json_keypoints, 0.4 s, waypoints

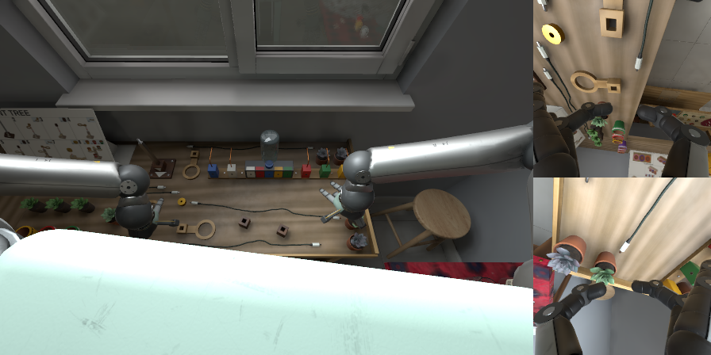R 394 -233 877, 20 -22 -95, 78 63 2, 32, tips 0 -30 129, 23 103 129, 0 20 131, -23 101 130. L 249 420 875, 2 37 -93, -99 -11 -7, 32, tips 0 29 129, 23 -102 129, 0 -20 131, -23 -99 132. Base. Camera 120 9 1554, 48 6 -88, 12 -99 0
{"right": {"points": [369.6, -206.5, 991.1, 373.7, -249.3, 876.2, 414.1, -217.0, 877.2], "thumb": [0.0, -29.7, 128.6], "index": [23.0, 102.6, 129.2], "middle": [0.0, 19.8, 130.6], "ring": [-23.0, 101.3, 130.4]}, "left": {"points": [246.6, 375.3, 986.3, 223.9, 417.4, 873.2, 275.0, 423.1, 876.9], "thumb": [0.0, 29.3, 128.6], "index": [23.0, -102.2, 129.1], "middle": [0.0, -19.9, 130.8], "ring": [-23.0, -99.1, 132.3]}, "base": [0.0, 0.0, 0.000]}

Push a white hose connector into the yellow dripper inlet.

{"right": {"points": [392.3, -192.1, 976.4, 382.5, -232.4, 861.8, 423.7, -224.1, 863.1], "thumb": [0.0, -21.0, 129.4], "index": [23.0, 102.7, 129.5], "middle": [0.0, 18.4, 130.8], "ring": [-23.0, 103.1, 129.5]}, "left": {"points": [246.3, 375.5, 986.1, 227.8, 418.1, 873.4, 270.0, 422.8, 876.3], "thumb": [0.0, 21.6, 128.7], "index": [23.0, -102.3, 129.1], "middle": [0.0, -18.7, 130.8], "ring": [-23.0, -102.3, 129.4]}, "base": [0.0, 0.1, 0.000]}
